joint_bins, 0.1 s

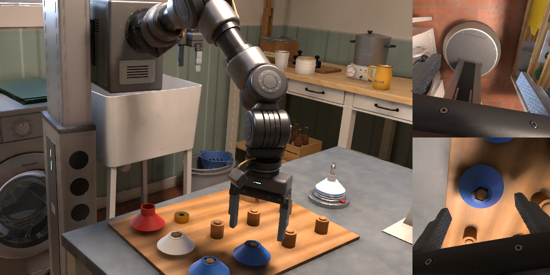R joints 33 116 -103 77 -26 33 38, 21 -821 81, 0 0 -100, -52 85 0, 91. L joints 121 -3 -89 124 -71 25 -139, 316 -17 263, 0 0 -100, 0 -100 0, 110. Torso joints 716. Base. Camera -537 -1473 536, 52 80 -30, 85 -53 6

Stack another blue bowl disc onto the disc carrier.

129 128 126 127 129 128 128 211 128 128 128 128 128 128 128 255 128 128 128 128
